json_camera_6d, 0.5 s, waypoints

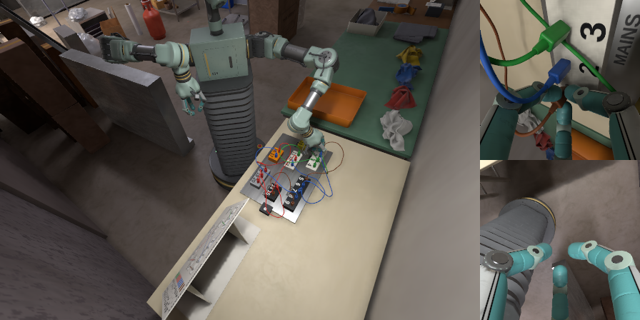R -194 -217 923, 10 59 80, -99 12 4, 23, tips 0 -19 146, 17 9 147, -17 10 147. L 419 -57 1087, 68 46 57, -73 35 59, 9, tips 0 15 146, 11 0 142, -12 -1 143. Base. Camera 947, -10 -59 -80
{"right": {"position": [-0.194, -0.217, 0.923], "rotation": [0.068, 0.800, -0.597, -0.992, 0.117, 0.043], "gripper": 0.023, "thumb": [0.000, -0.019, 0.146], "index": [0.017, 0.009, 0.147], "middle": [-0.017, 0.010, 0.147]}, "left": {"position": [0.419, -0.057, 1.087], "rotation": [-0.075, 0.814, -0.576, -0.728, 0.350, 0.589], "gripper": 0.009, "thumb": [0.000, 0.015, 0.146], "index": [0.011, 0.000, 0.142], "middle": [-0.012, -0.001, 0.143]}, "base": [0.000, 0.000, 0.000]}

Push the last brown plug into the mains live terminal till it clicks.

{"right": {"position": [-0.194, -0.217, 0.923], "rotation": [0.068, 0.800, -0.596, -0.992, 0.116, 0.043], "gripper": 0.023, "thumb": [0.000, -0.019, 0.146], "index": [0.017, 0.009, 0.147], "middle": [-0.017, 0.010, 0.147]}, "left": {"position": [0.423, -0.052, 1.094], "rotation": [-0.074, 0.815, -0.574, -0.730, 0.348, 0.588], "gripper": 0.000, "thumb": [0.000, 0.014, 0.146], "index": [-0.006, 0.003, 0.133], "middle": [0.004, 0.002, 0.134]}, "base": [-0.001, 0.000, 0.001]}
